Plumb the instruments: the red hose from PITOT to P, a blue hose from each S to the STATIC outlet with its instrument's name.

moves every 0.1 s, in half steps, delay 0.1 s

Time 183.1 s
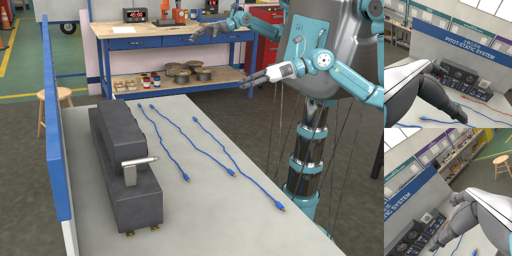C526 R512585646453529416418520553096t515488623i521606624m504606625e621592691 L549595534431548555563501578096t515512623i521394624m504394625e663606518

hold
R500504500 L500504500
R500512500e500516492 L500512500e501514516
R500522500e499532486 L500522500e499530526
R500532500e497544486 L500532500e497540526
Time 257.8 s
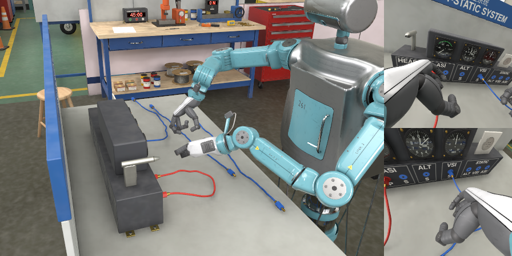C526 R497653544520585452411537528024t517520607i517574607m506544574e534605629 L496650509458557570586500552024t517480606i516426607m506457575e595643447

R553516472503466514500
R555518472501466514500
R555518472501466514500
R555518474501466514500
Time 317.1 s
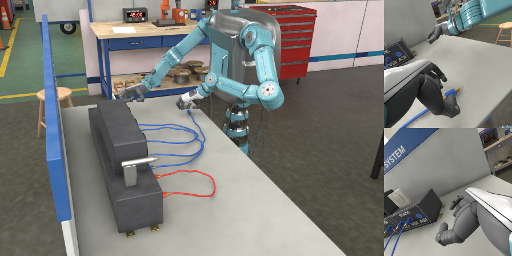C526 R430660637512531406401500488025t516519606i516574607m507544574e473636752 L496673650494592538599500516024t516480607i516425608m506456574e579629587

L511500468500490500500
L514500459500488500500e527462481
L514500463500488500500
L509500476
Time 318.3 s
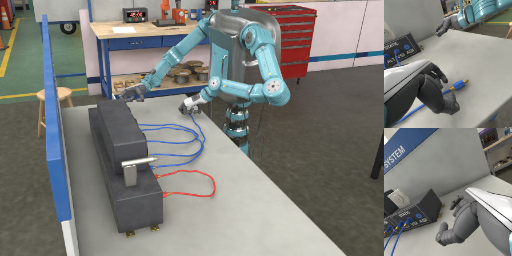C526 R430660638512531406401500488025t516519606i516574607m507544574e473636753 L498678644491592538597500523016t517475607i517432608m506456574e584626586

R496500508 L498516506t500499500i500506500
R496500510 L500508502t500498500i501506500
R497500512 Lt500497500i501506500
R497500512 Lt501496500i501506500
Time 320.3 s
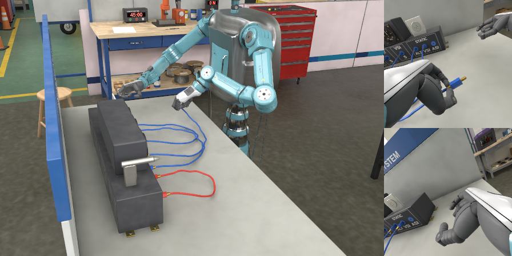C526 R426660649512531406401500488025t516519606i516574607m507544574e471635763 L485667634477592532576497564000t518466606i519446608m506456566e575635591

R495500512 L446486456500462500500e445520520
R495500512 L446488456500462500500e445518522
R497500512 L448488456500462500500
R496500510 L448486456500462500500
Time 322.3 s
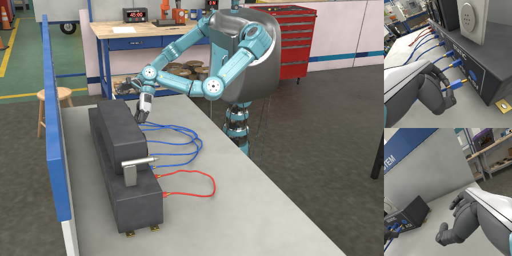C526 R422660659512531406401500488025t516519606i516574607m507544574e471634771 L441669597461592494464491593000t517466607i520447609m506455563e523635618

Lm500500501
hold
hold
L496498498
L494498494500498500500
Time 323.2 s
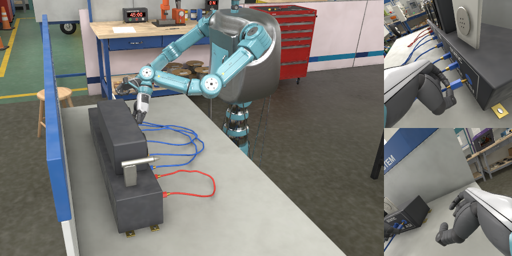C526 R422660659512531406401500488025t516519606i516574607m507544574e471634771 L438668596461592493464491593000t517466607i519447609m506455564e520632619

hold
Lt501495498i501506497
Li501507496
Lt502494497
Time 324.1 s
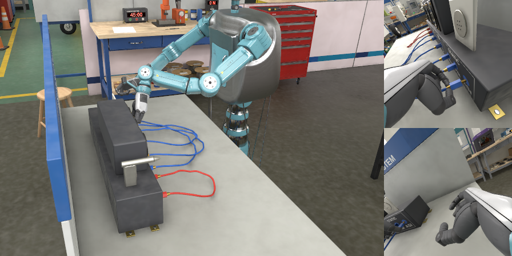C526 R422660659512531406401500488025t516519606i516574607m507544574e471634771 L437668596461592493464491593000t516465606i519447609m506455564e519631620

L484492503
L480492499
L476492497
L474490497
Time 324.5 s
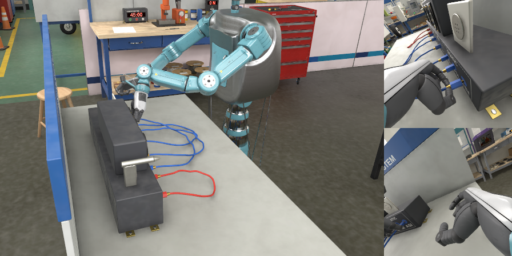C526 R422660659512531406401500488025t516519606i516574607m507544574e471634771 L435667596461592493463491593000t516464605i519446609m506455563e516629621

L470490497
L468488495
L468488497
L468488497
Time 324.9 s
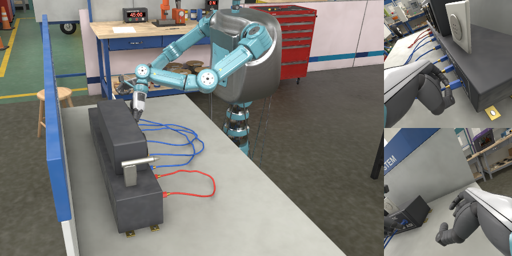C526 R423659659512531406401500488025t516519606i516574607m507544574e471634771 L435667595462592493462492592000t515464605i519446609m506455563e515628622

hold
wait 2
L466490498
L464492498
L464492500
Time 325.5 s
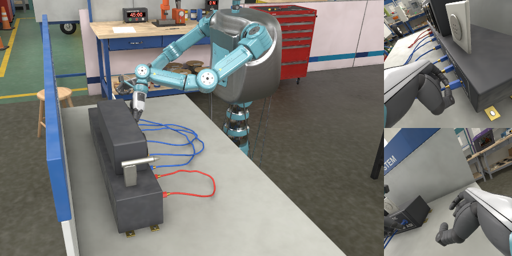C526 R423659659511531406401500488025t516519606i516574607m507544574e471634771 L435667596462592493462492592000t515463605i519445609m506455563e515628622

hold
hold
hold
L464492502
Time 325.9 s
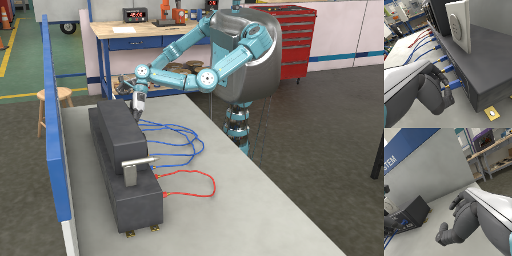C526 R423659659511531406401500488025t516519606i516574607m507544574e471634771 L435667596462592492462492592000t515463605i519445609m506455563e515628622

hold
L464492502
hold
hold
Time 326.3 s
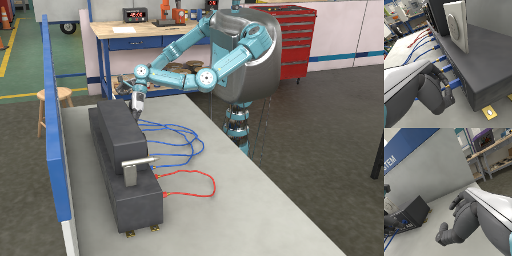C526 R422660659511531406401500488025t516519606i516574607m507544574e471634771 L433667596462592493462492592000t516463605i519445609m506455563e514627623

hold
L480494501
L490496498
L494498498
L496500500
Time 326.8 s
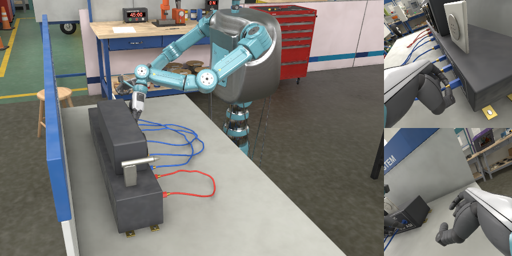C526 R422660659511531406401500488025t516519606i516574607m507544574e471634771 L434667596461592493463491592000t517463605i519445609m506455563e516629622

L498500500
L500500502
hold
hold
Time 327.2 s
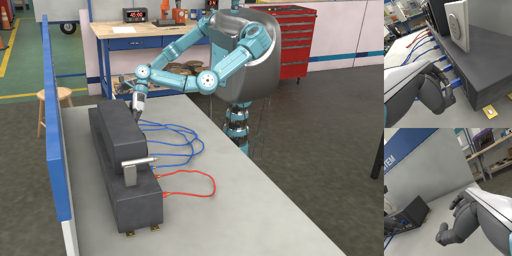C526 R422660659512531406401500488025t516519606i516574607m507544574e471634771 L434667596460592493463491593000t518463605i519446609m506455563e516629622

R506496504 Lt502488494
R514490507502500500500e493488516 Lt500495501i501507498m500500502
R525484515506502502500e489480529 L502496502t497511509i498487507m500500506
R535478520508502502500 L506494502t497524512i496471509m500503509e505500488
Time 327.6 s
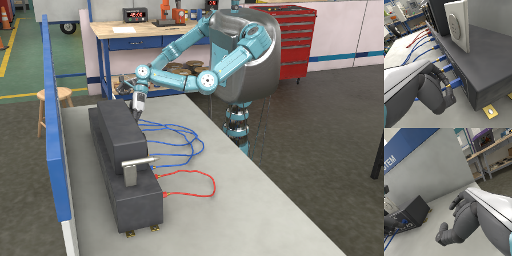C526 R424659660511532406401500488025t516519606i516574607m507544574e470632775 L434667596461592493464491593000t518464607i519445610m506455564e516629621

R549472526510500500500 L512488503500502500500t498528509i496468507m500502508
R559466531512500499500 L520476505500504502500t499520504m500500506
R568458539514502501500 L534464508500508504500i499492500
R576456543516502501500e496462548 L546452508500512506500i500498500m500499502
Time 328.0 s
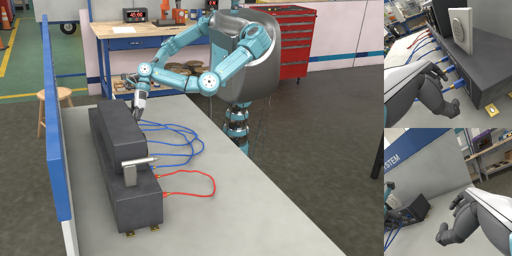C526 R435653667510540409401500490025t516519606i516574607m507544574e468626785 L437663597459591494466491594040t515490617i515414618m506457573e521632617

R578454543516502501500e494462542 L560446507500516506500i500501500
R576454543516502501500e496466534 L572444507500520508500
R572458539514500501500e497472526 L584448504502524510500
R564460533512500501500e497476518 L592450502503526512500
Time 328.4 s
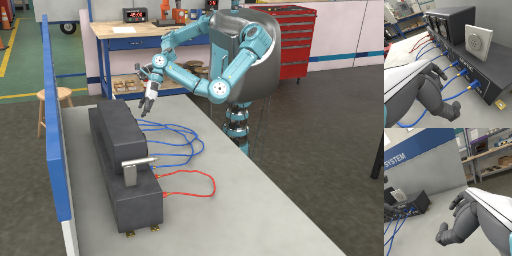C526 R449644675507549413400500492025t516519606i516574607m507544574e468620791 L449653599454589499477489597042t515492617i515414618m506456574e530636610

R553470528510500502500e496482510 L592454502503526512500
R541476522510500502500e496486506 L582458500502524510500
R529482515 L562468501502518508500
R518486509504500500500 L542478500502512506500
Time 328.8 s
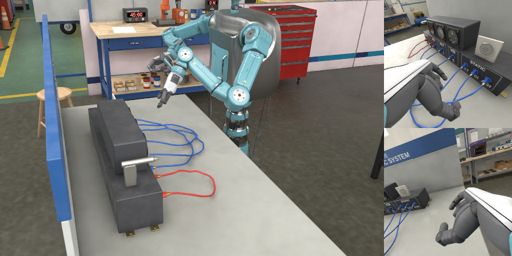C526 R461638682506556417400500492025t516519606i516574607m507544574e467616794 L467643600447584509496487599041t515492617i515414618m506456574e549639600

R508494506 L520490499
hold
R500500500 L500500500
hold
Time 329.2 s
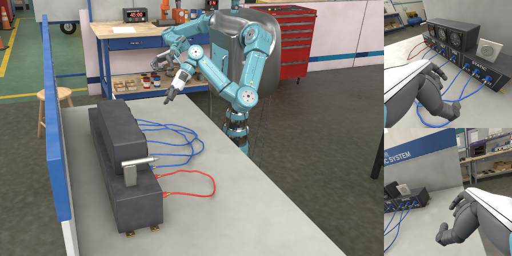C526 R463636683506557418400500492025t516519606i516574607m507544574e467615794 L473640600446583513502486599041t515492617i515414618m506456574e555639597

hold
hold
hold
hold
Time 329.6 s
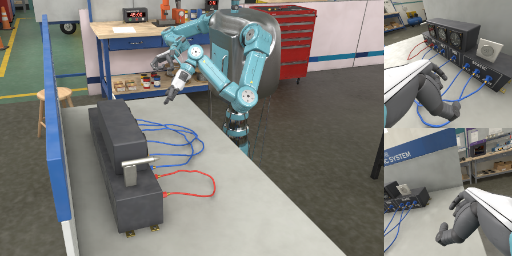C526 R463636683506557418400500492025t516519606i516574607m507544574e467615794 L473640600446583513502486599041t515492617i515414618m506456574e555639597

hold
hold
hold
hold
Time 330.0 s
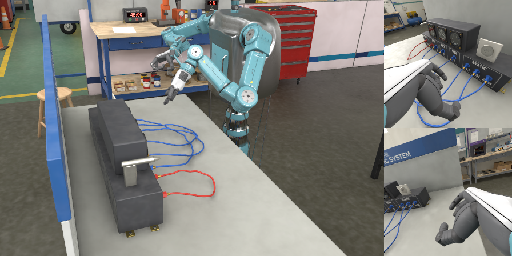C526 R463636683506557418400500492025t516519606i516574607m507544574e467615794 L473640600446583513502486599041t515492617i515414618m506456574e555639597

done
